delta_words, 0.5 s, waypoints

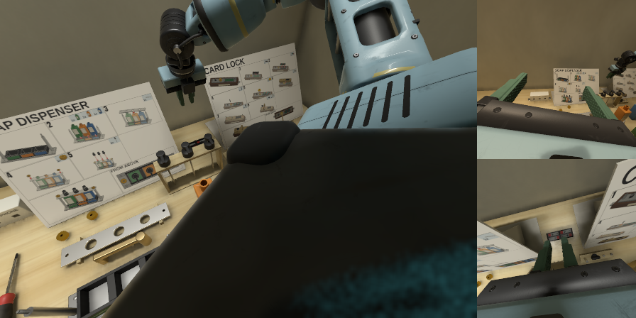R -164 333 515, -17 94 30, 87 0 49, 20. L -462 125 -130, -32 7 94, 94 14 31, 110. Base. Head -59 51. Camera 546, 0 77 64, 100 0 0

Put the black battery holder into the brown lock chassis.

R left 3 down 190 away 5 tipaway 0 L right 0 B500500500
